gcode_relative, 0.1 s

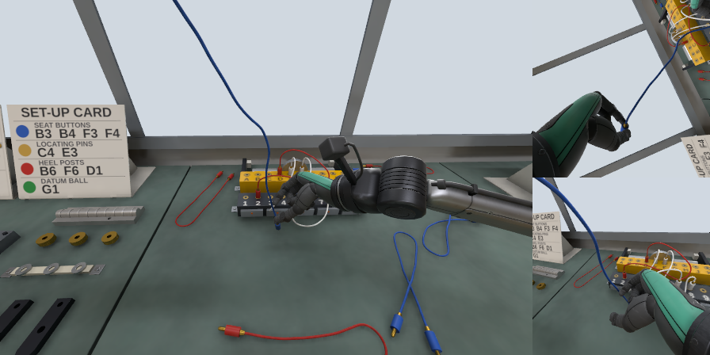R 477 -45 147, 0 67 -74, 100 1 0, 22, tips 15 21 125, 15 72 126, 6 44 74, -9 41 66, -21 39 59. L 463 111 515, 72 60 -34, -64 77 -1, 4, tips 16 -32 124, 16 -56 126, 7 -45 63, -10 -43 56, -22 -42 51. Base. Camera 190 -4 431, 82 -4 -58, -4 -100 1

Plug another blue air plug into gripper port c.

T1 G91 G1 X0.0 Y0.0 Z0.0 A0.0 B0.0 C0.0 S21.5
T2 G91 G1 X0.0 Y0.0 Z0.0 A0.0 B0.0 C0.0 S0.0
